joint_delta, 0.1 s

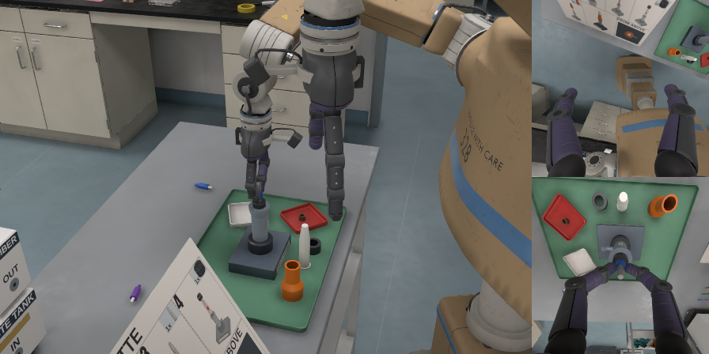R joints 114 26 -122 93 -67 19 86, 428 -253 175, 0 0 -100, 36 93 0, 11, tips 0 -14 146, 0 14 147. L joints 163 -2 -146 79 -59 81 -116, 369 177 481, 0 0 -100, 0 -100 0, 126, tips 0 75 146, 0 -74 147. Torso joints 585. Base. Camera 471 767 848, -5 -85 -53, -100 7 -2

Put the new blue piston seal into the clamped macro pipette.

R492500499498504494499489t500505498i500491497
